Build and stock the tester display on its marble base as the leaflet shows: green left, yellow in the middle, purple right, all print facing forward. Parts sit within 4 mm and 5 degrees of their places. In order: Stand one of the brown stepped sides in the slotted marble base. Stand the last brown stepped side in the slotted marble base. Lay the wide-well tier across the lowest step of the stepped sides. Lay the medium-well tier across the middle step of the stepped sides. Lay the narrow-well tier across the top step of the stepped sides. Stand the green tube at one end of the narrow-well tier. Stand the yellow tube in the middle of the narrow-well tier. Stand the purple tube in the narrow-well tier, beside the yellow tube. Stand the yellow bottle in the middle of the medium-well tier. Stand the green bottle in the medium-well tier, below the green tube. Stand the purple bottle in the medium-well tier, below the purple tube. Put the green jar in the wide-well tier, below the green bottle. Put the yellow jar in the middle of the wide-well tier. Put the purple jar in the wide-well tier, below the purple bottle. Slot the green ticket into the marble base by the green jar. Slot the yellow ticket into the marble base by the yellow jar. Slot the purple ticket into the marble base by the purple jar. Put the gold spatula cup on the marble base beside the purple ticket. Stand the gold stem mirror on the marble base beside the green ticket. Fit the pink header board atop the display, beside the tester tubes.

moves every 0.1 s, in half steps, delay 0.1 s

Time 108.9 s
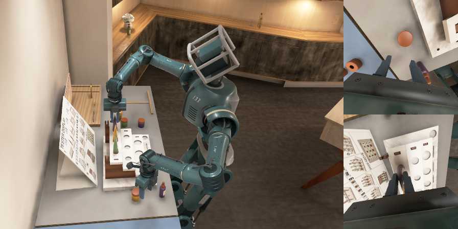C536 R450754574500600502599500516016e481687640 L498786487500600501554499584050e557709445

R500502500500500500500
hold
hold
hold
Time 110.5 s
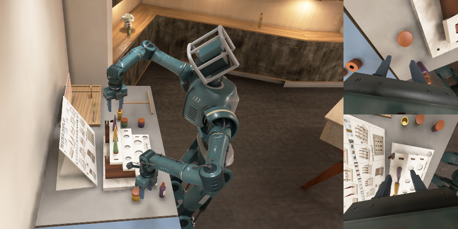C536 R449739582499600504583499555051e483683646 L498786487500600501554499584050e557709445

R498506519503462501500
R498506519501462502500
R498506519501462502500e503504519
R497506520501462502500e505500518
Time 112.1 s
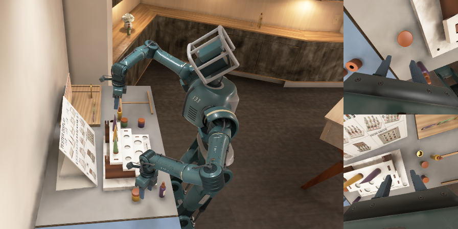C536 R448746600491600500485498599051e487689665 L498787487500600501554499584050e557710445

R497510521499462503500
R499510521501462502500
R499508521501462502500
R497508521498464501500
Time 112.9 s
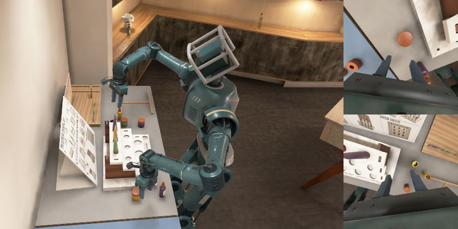C536 R447750609491599494434499575051e491695675 L498786487500600501554499584050e557709445

R499510521498462501500
R498510519498462501500
R501510520498462501500
R501510520498462501500
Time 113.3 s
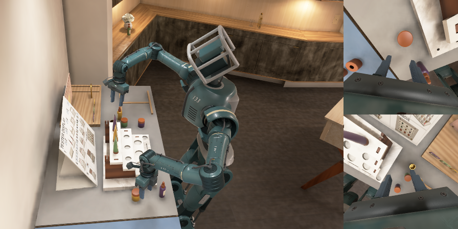C536 R447752613493599490415500553051e493697680 L498786487500600501554499584050e557710445

R498510519498462501500
R498512519498462501500
R501512520498464501500
R502512521498464501500e507506510
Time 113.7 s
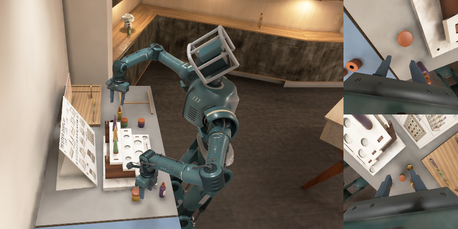C536 R447754617496599487404500528051e495700683 L498786487500600501554499584050e557710445

R500512522500462500500e507504510
R498512523498462501500e507508510
R500514522498462501500e506508508
R500514522498462501500
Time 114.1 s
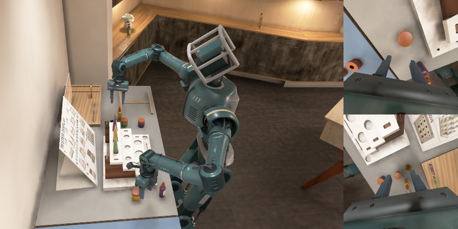C536 R447757622500599485400500500051e497702685 L498787487500600501554499584050e557709445

R500514522498462501500
R500516522499462498500
R500516522499462498500
R500514522498462501500
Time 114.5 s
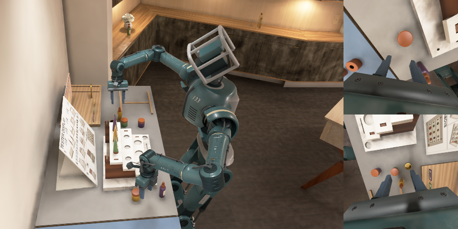C536 R447760626506599484404501472051e498704687 L498786487500600501554499584050e557709445

R501516524498462501500
R501514524499462498500
R502514521499462498500
R501514520497462499500e500500500
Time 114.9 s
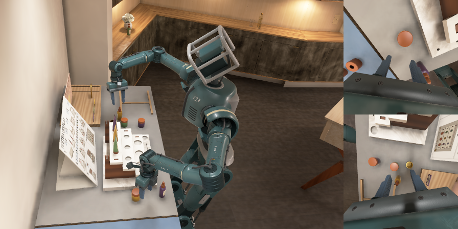C536 R448763632511598485416501446051e499706688 L498786487500600501554499584050e557709445

R499514521497464499500
R500514522500462500500
R500514522500462500500
R500514522499462498500
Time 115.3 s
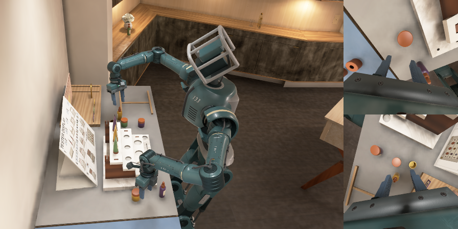C536 R448766636516598487434501425051e499707688 L498786487500600501554499584050e557710445

R500514522499462498500
R500514522499462498500
R500512522499462498500
R500514522499462498500
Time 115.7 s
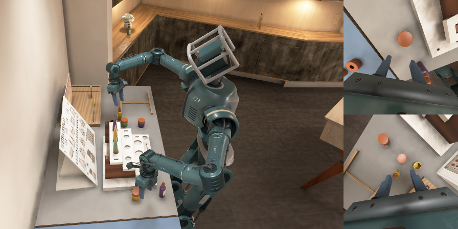C536 R448769641521597491458501409051e498709688 L498786487500600501554499584050e557710445

R500514522501464497500
R500516522502462499500e496500496
R499516521500462500500e496496496
R500520518499464498500
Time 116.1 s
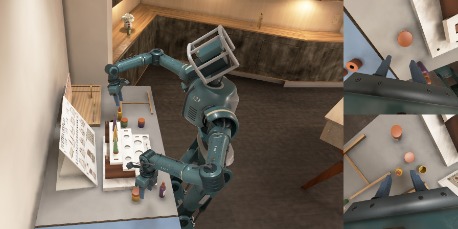C536 R448772646524597498485501401051e498710687 L498786487500600501554499584050e557709445

R500530513499478498500
R500538509500492500500
R499526507
R499510503
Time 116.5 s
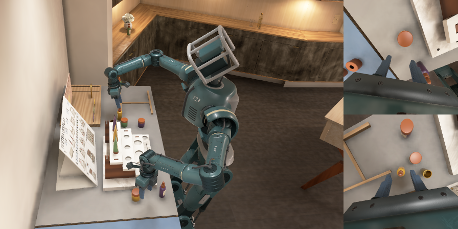C536 R448779648525597500499501400051e497711686 L498786487500600501554499584050e557709445

hold
hold
R503524501502496499500
R505550502502492499500
R503568501500494500500
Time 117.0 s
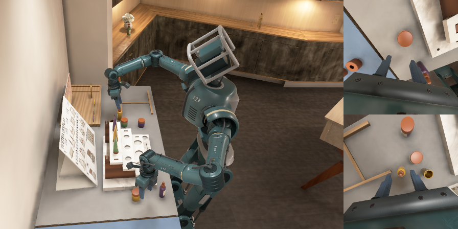C536 R448783649525597502501502400051e497714686 L498786487500600501554499584050e557709445

R500570500
R500560500
R500546500
R500524500
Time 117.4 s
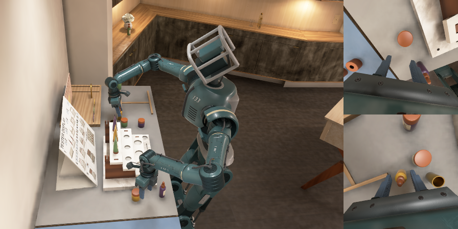C536 R449795649525597502503501400051e496718684 L498786487500600501554499584050e557709445

hold
hold
R500498500500500500460
R500500500500500500460
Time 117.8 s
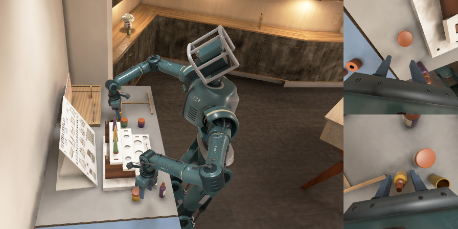C536 R449798649525597502503501400051e496719684 L498786487500600501554499584050e557709445

R500500500500500500460
R500500500500500500461
hold
hold
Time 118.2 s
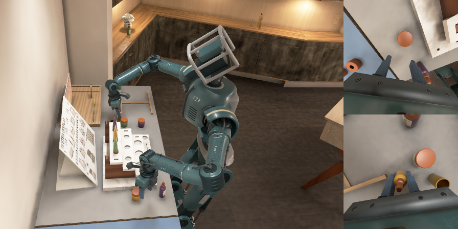C536 R449798649525597502503501400029e496719684 L498786487500600501554499584050e557709445

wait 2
R500488500e501488502
R500478500
R500472500
R502478499
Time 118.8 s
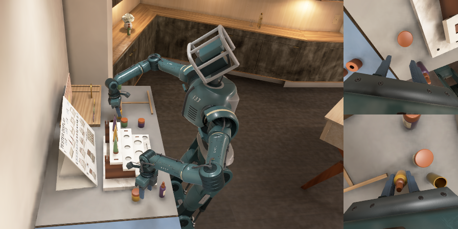C536 R449795649525597502503501400029e496718684 L498786487500600501554499584050e557709445

R499484498
hold
hold
hold
R504480491500508500500
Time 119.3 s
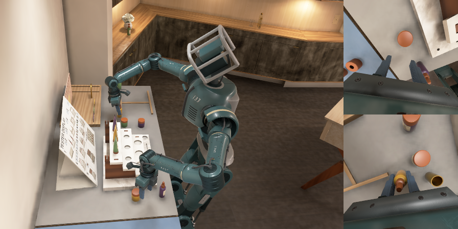C536 R449792649525597502503501400029e496717685 L498786487500600501554499584050e557709445

R508460480500516500500
R510452470500526500500
R511456463499534498500
R512460458499538498500
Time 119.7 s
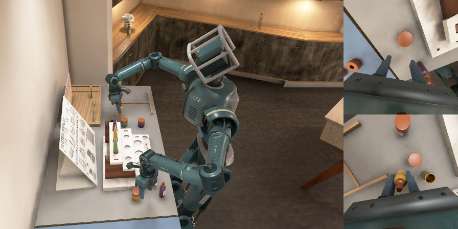C536 R450786645525597499492501400029e497715686 L498786487500600501554499584050e557709445

R514462457501538497500
R515466459499538498500e501484502 Le502500499
R515472459499538498500e499486503
R515476459499538498500e503488501
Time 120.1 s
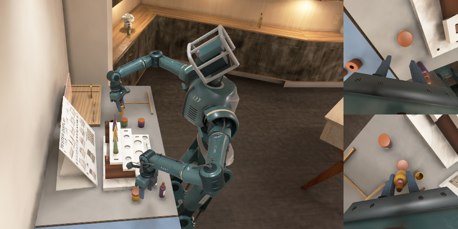C536 R453777635524597491461501408029e497711686 L498786487500600501554499584050e557709445

R515480459499538498500
R515482459499538498500
R516486461497536499500
R515488459497536499500
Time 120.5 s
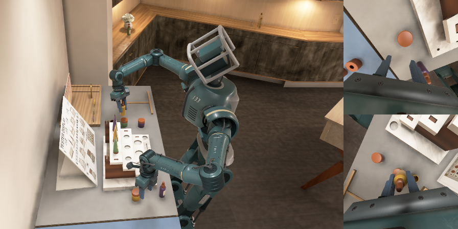C536 R456774627522597486439502421029e497710687 L498786487500600501554499584050e557710445

R517486458499538498500
R517486458500538500500
R515486459500538500500
R515486459497538499500
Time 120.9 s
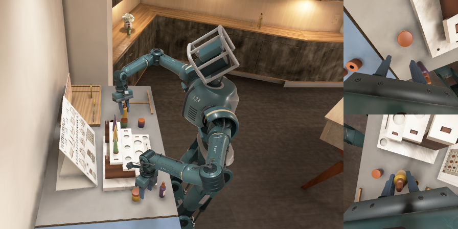C536 R459771618516597480420501440029e498709687 L498786487500600501554499584050e557710445

R517486458497538499500e499486498
R517488458499538498500
R515488459499538498500
R514488461498538501500
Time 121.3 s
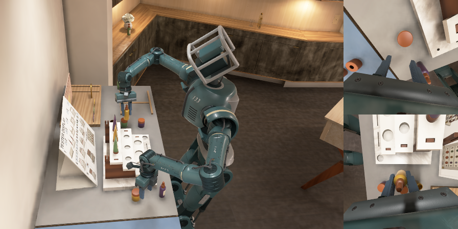C536 R463768609510596475406501465029e497707686 L498787487500600501554499584050e557710445

R514488461498538501500
R515488459497538499500
R513490460499536498500
R511492461499536498500
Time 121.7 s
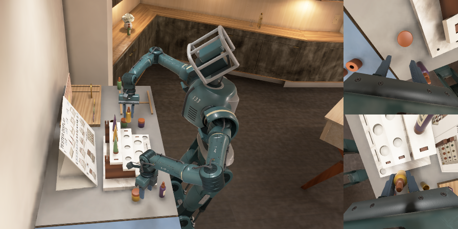C536 R465766600502596473400500493029e495706684 L498786487500600501554499584050e557710445

R511492461498538501500
R512494458498538501500
R511494459500538500500
R509496460499538498500
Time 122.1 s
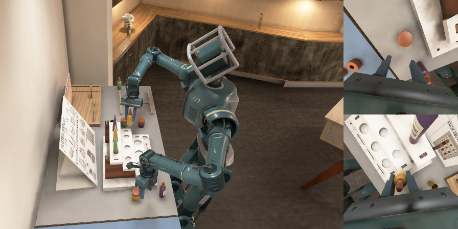C536 R468764592494596473402499521029e491704679 L498786487500600501554499584050e557710445

R508496458497538499500e478484462
R508496458498538501500
R506496459498538501500
R503498461498538501500
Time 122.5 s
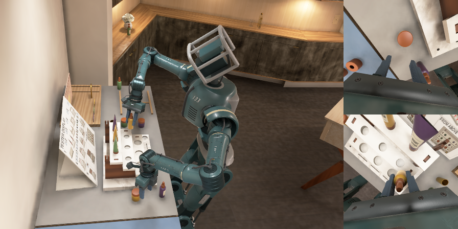C536 R469763583486596475412499547029e487701670 L498786487500600501554499584050e557709445

R502496463498538501500
R502496463500538500500
R503496461500538500500
R501496462498538501500
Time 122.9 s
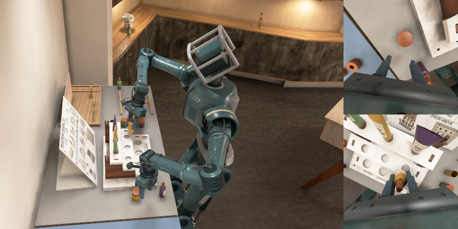C536 R470763575478595480429499570029e482699660 L498786487500600501554499584050e557710445

R499498462498538501500
R497498463498538501500e490488440
R496500462500538500500
R496500462500536500500
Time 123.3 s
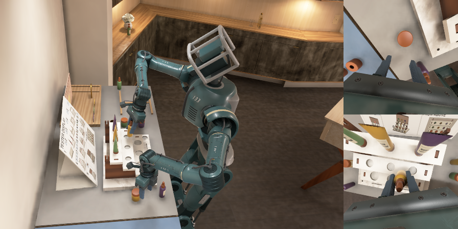C536 R470762566472595486451499587029e479698648 L498786487500600501554499584050e557710445

R494500462498536501500
R494508465499534503500
R495520469499528503500
R498534479500516500500
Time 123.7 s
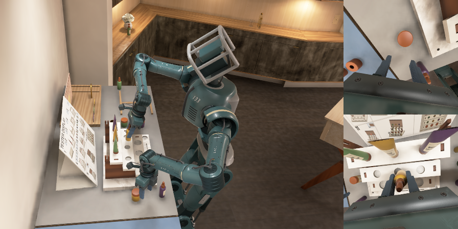C536 R468763558468595494476499597029e478697635 L498786487500600501554499584050e557710445

R498542492
R499528498
R500510500
hold
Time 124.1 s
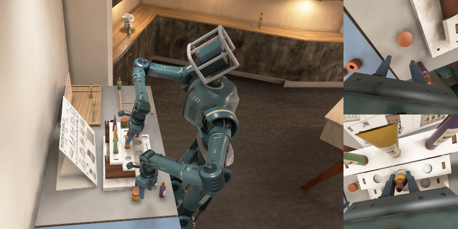C536 R468770556468595496483499599029e477702631 L498786487500600501554499584050e557710445

hold
R499508498500498500500
R499516498500496500500
R504514498
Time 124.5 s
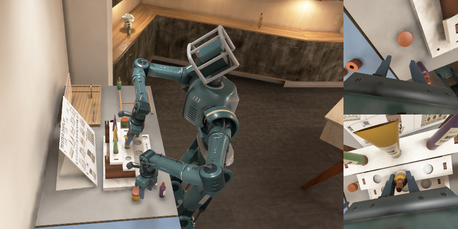C536 R468771555468595496482499598029e477702630 L498786487500600501554499584050e557710445

R504506500
R504502500501500497500
R503504501501500493500
R497504499501500488500
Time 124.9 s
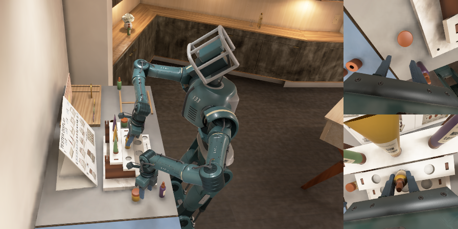C536 R468772555469595496482498598029e477703630 L498786487500600501554499584050e557710445

R495504498503500487500e500498500
R497500499501500493500
hold
R500498500500500500500
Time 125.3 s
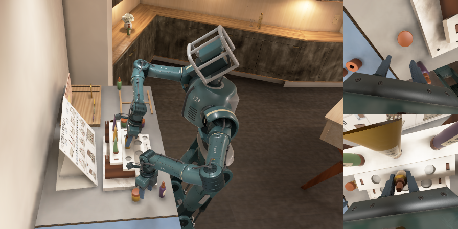C536 R468773555475597496482499598029e477703630 L498786487500600501554499584050e557710445

hold
R500500500
R500506500
R500510500
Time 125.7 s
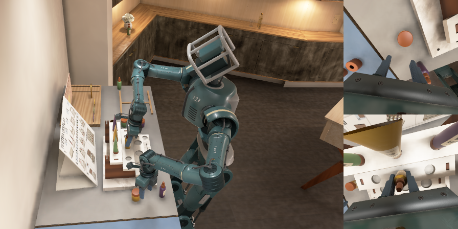C536 R468773555475597497481499598029e477703630 L498786487500600501554499584050e557710445

R500508500
R500504500500498500514
R500502500500498500513
hold
